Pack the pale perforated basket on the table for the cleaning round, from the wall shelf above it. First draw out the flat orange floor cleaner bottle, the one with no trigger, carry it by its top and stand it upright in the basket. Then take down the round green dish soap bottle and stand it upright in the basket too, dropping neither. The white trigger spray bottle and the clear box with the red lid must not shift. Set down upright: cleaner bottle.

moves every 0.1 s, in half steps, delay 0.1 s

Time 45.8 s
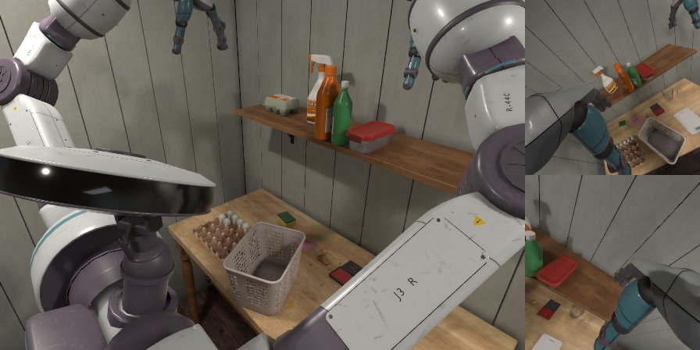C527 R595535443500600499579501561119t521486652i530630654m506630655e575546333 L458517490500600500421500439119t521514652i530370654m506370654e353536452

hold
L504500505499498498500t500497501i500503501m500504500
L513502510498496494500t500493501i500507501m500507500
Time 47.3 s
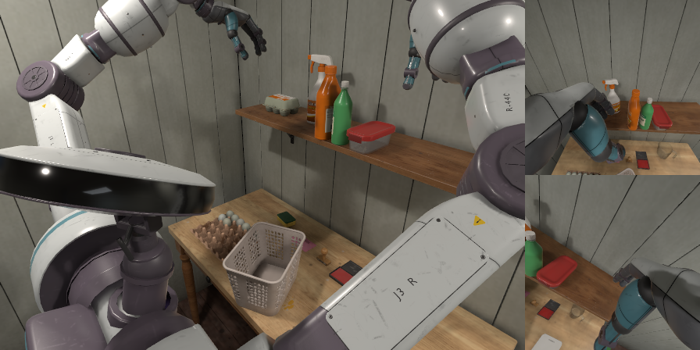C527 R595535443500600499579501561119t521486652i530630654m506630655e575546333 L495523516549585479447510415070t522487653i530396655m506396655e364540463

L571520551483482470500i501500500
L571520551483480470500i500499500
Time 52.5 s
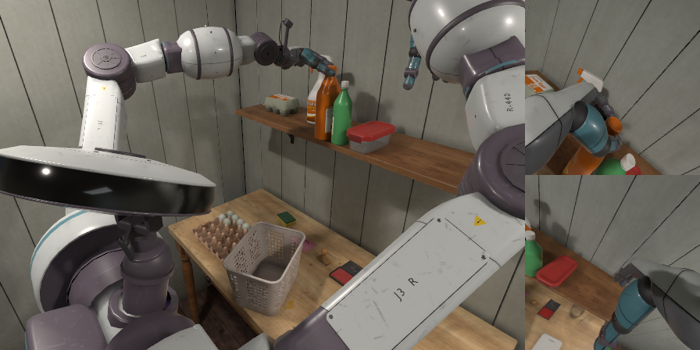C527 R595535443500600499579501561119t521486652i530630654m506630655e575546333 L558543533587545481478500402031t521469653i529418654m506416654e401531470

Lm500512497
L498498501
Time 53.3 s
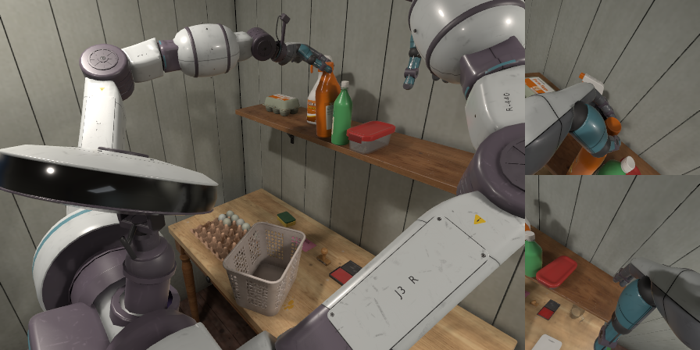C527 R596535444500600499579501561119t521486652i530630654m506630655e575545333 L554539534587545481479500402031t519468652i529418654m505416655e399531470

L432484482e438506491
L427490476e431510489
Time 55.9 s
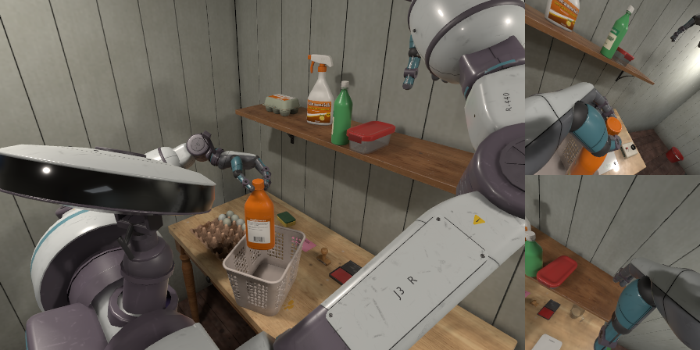C527 R595535444500600499579501561119t521486652i530630654m506630655e575546333 L494622482542545422412500452031t521468653i529418654m505417655e349642473

L497536499e498520490
L500522500e498512494
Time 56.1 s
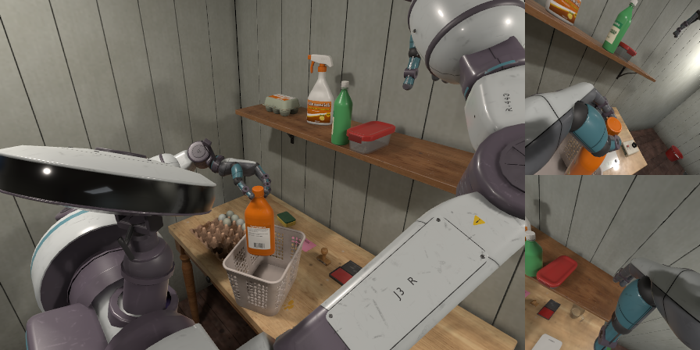C527 R595535444500600499579501561119t521486652i530630654m506630655e575546333 L494630482542545421412500453031t520469653i529418654m505417655e349646471

L500512500e499504498
hold
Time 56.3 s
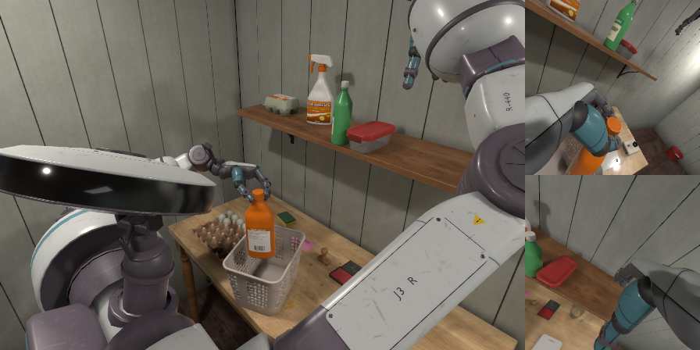C527 R595535444500600499579501561119t521486652i530630654m506630655e575545333 L494633482542545421412500453031t520469653i529418654m505417655e349648470

hold
hold
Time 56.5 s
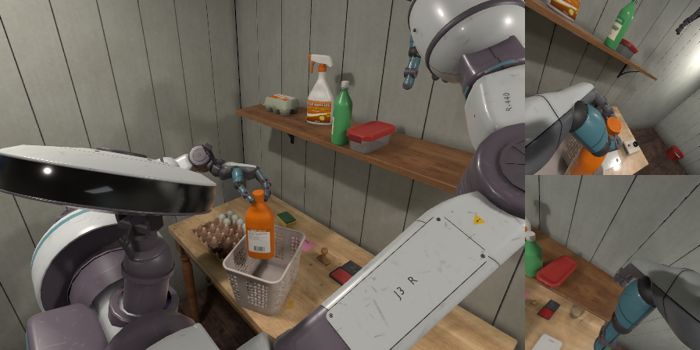C527 R595535444500600499579501561119t521486652i530630654m506630655e575545333 L494633482542545421412500453031t520469653i529418654m505417655e349648470

Lt506471492m501512495
hold
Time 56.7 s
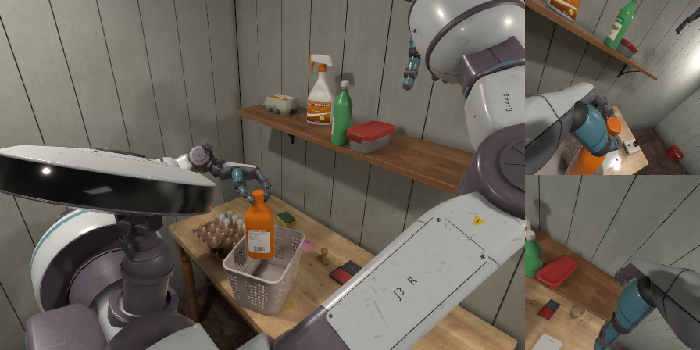C527 R595535444500600499579501561119t521486652i530630654m506630655e575546333 L494633482542545421412500453031t520469653i529418654m505417655e349648470

L497494499
L497492499
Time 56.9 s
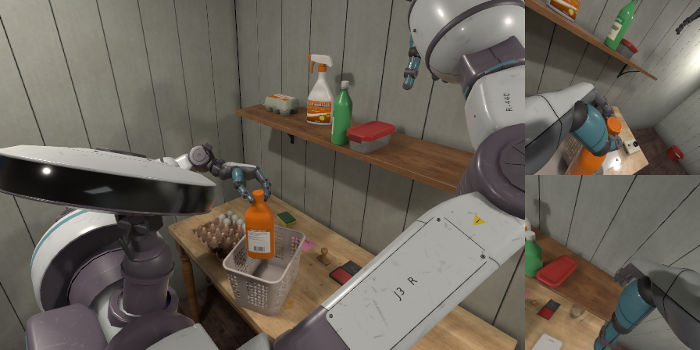C527 R595535444500600499579501561119t521486652i530630654m506630655e575546333 L494633482542545421412500453031t521469653i529418654m506417655e349648470

L499492498
hold
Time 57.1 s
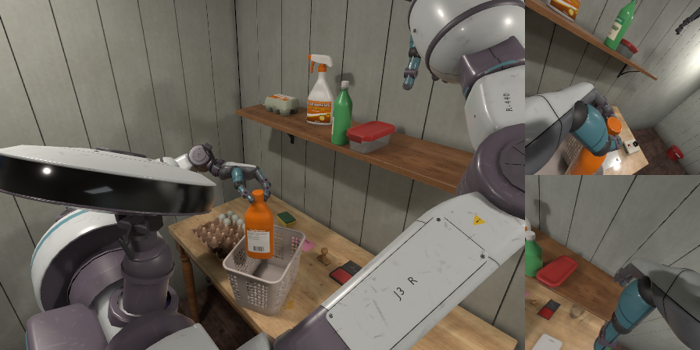C527 R595535444500600499579501561119t521486652i530630654m506630655e575546333 L494632482542545421412500453031t521469653i529418654m506417654e349648470

hold
hold
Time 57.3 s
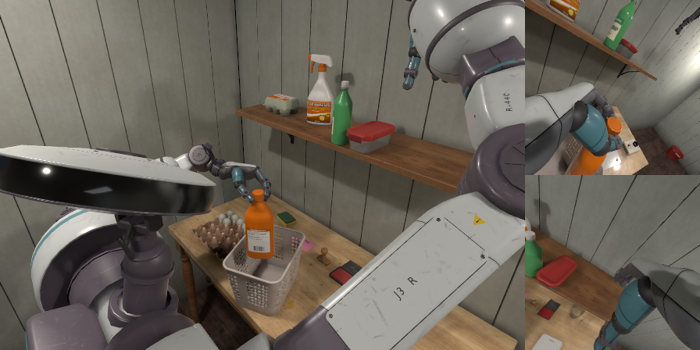C527 R595535444500600499579501561119t521486652i530630654m506630655e575546333 L494632482542545421412500453031t521469653i529418654m506417654e349648470

hold
L498506501
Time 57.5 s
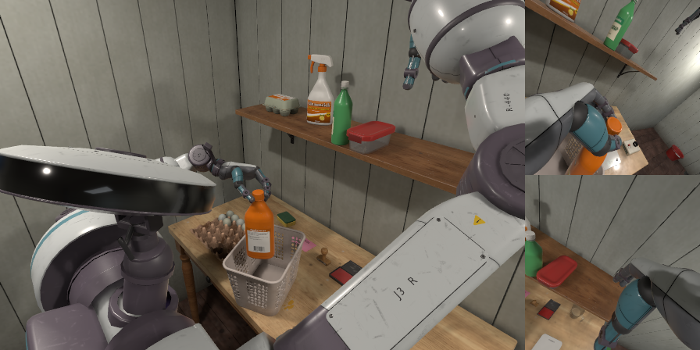C527 R595535444500600499579501561119t521486652i530630654m506630655e575546333 L494632482542545421412500453031t521469653i529418654m506417654e349648470

L500520500
L500538500
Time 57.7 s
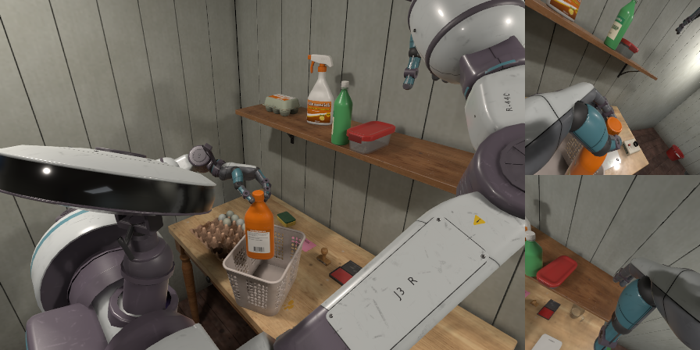C527 R595535444500600499579501561119t521486652i530630654m506630655e575546333 L494634482542545421412500453031t521469653i529418654m506417654e349648470

L500552500
L500570500e497532482
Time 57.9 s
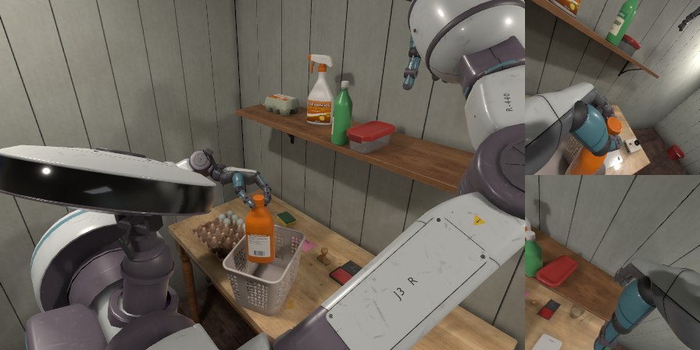C527 R595535444500600499579501561119t521486652i530630654m506630655e575546333 L494639482542545421412500453031t521469653i529418654m506417654e349651469

L501582502e498536479
L500588500e499540477
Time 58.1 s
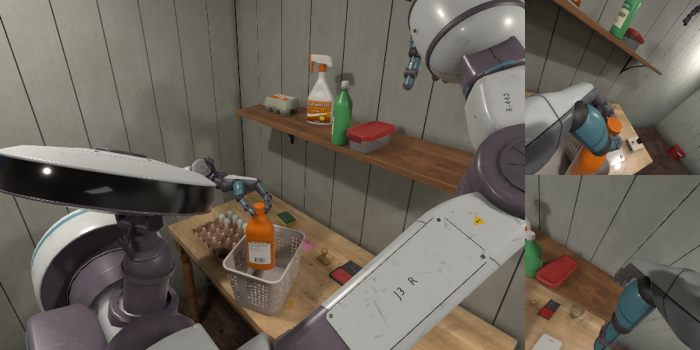C527 R595535444500600499579501561119t521486652i530630654m506630655e575546333 L495648482542545421412500453031t521469653i529418654m506417654e349654467

L500588500e501542476
L499590498e503542475
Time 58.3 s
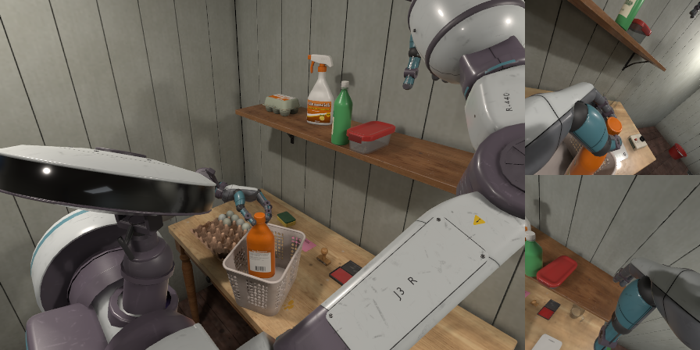C527 R595535444500600499579501561119t521486652i530630654m506630655e575546333 L495658482542545421412500453031t521469653i529418654m506417654e349659464

L497588499e505542474
L497584499e505538476
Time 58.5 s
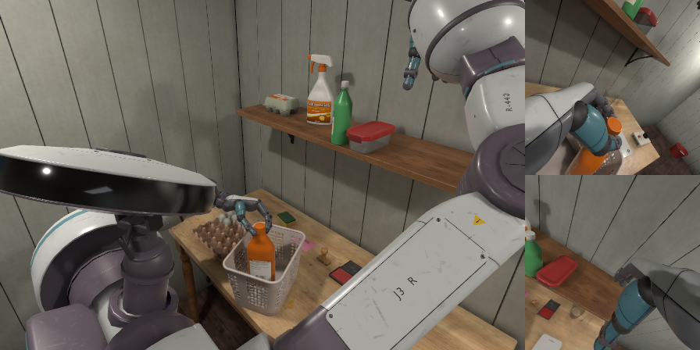C527 R595535444500600499579501561119t521486652i530630654m506630655e575546333 L495668482542545421412500453031t521469653i529418654m506417654e349664462

L500582500e507536480
L500568500e508530482
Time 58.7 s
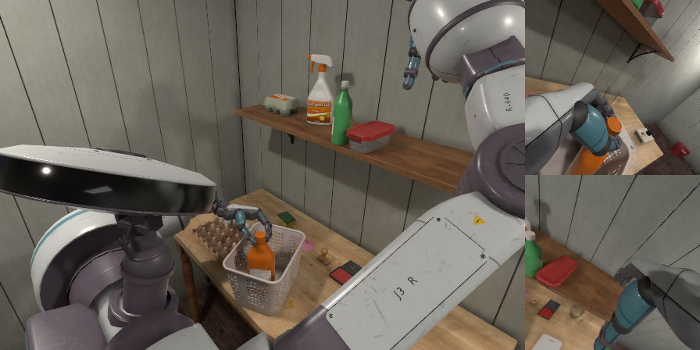C527 R595535444500600499579501561119t521486652i530630654m506630655e575546333 L495678482542545421412500453031t521469653i529418654m506417654e350669459

L500552500e505522485
L499534498e504514490
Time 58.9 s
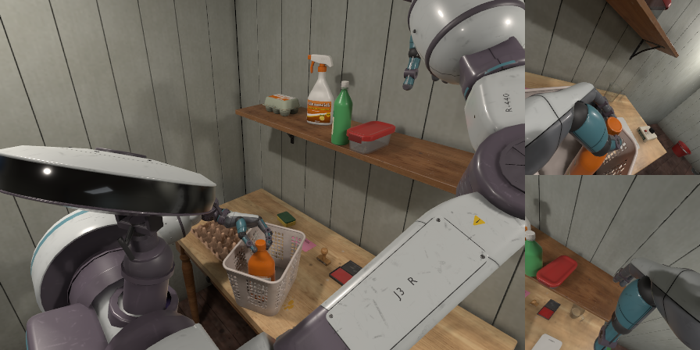C527 R595535444500600499579501561119t521486652i530630654m506630655e575546333 L495685482542545421412500453031t521469653i529418654m506417654e351673456

L497526499e502510495
L498508501e500502500
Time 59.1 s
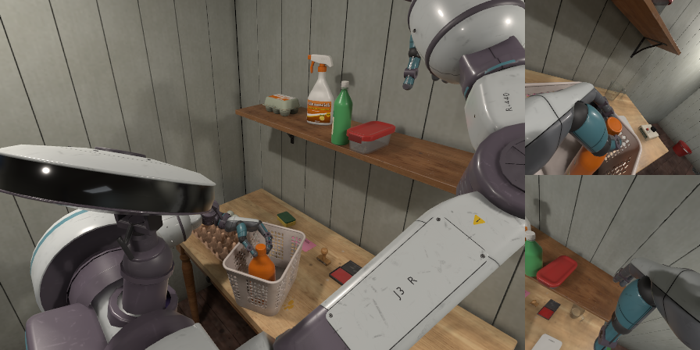C527 R595536444500600499579501561119t521486652i530630654m506630655e575546333 L495689482542545421412500453031t521469653i529418654m506417654e351675455

Le498498501
Lt503471491
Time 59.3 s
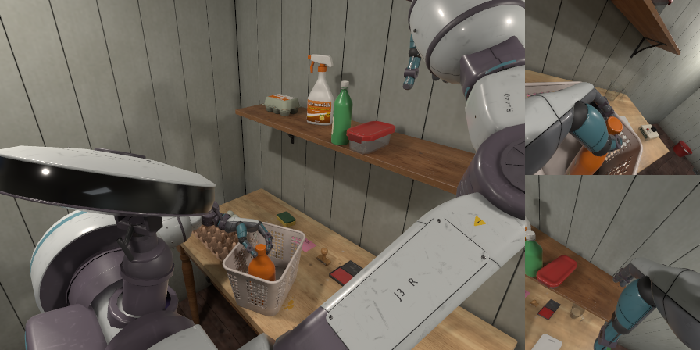C527 R595535443500600499579501561119t521486652i530630654m506630655e575546333 L495690482542545421412500453031t522469653i529418654m506417654e351675455

hold
L500506500t502478494i500513497m500509497
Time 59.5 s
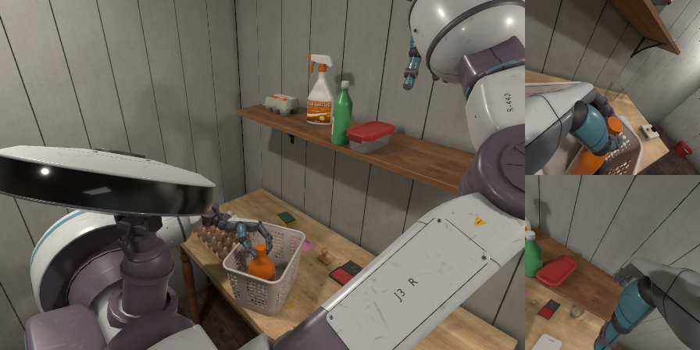C527 R595535443500600499579501561119t521486652i530630654m506630655e575546333 L495690482542545421412501453031t522469653i529418654m506417654e351675455

Lt500492499i500504499m500503499
Lt499500500i499500500m500499500
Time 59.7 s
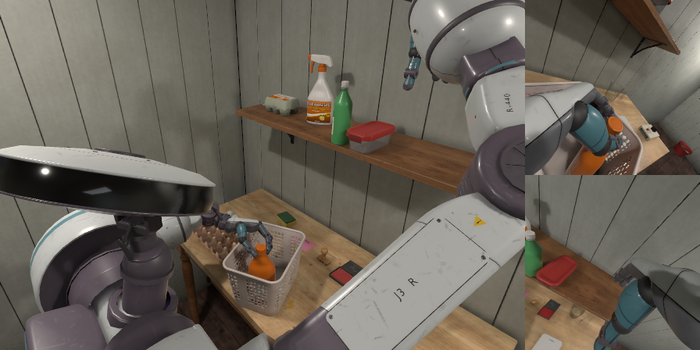C527 R595535443499600499579501561119t521486652i530630654m506630655e575546333 L495690482542545421412501453031t523469653i530417654m506417654e352675455

Lt499501500i500499500
L498504501m500499500
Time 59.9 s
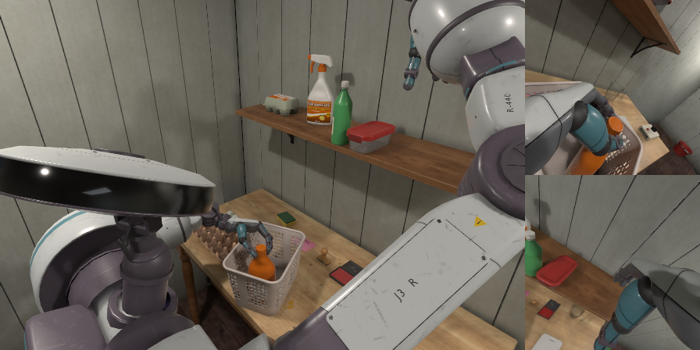C527 R595535443499600499579501561119t521486652i530630654m506630655e575546333 L495690482542545421412500453034t523470654i529416654m506416654e352675455

Lt500501500i500499500m500499500
Lt500502500i500498500m500497500
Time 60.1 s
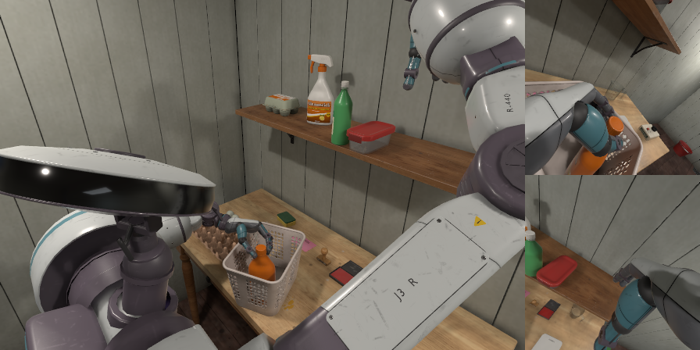C527 R595535443500600499579501561119t521486652i530630654m506630655e575546333 L495690482542545421412500453035t523471654i530415655m507415655e351675455

Lt499506500i500493500m500493500
Lt499509499i500488499m499490499
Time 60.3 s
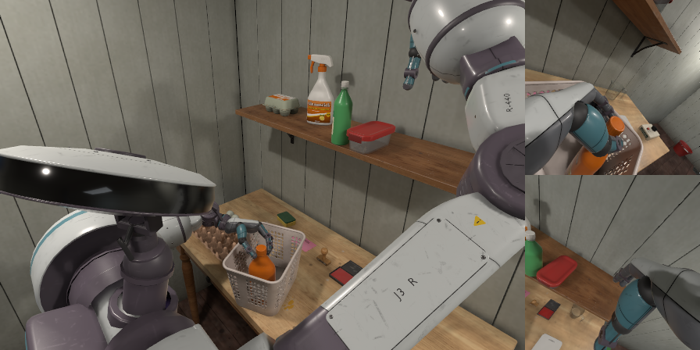C527 R595535443500600499579501561119t521486652i530630654m506630655e575546333 L495690482542545421412500453039t523472654i530414655m506413655e351675455

Lt499510499i500487500m499489500
Lt499510500i500489500m500490500
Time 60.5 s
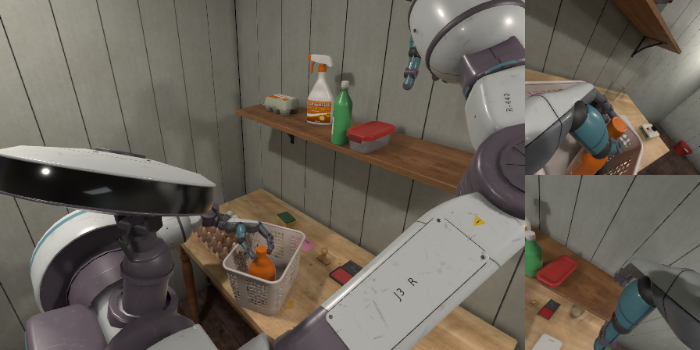C527 R595535443500600499579501561119t521486652i530630654m506630655e575546333 L495690482542545421412500453052t522478653i530406654m506407654e351675455

Lt500510500i500490500m500490500
Lt500510500i500490500m500490500
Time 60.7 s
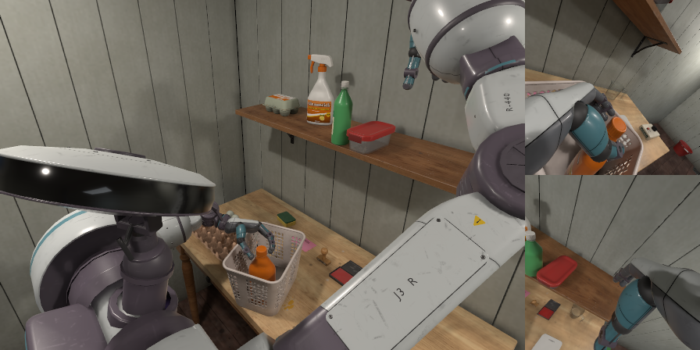C527 R595535443500600499579501561119t521486652i530630654m506630655e575546333 L495690482542545421412500453062t522483653i530400654m506402654e351675455

Lt500510500i500490500m500489500
hold
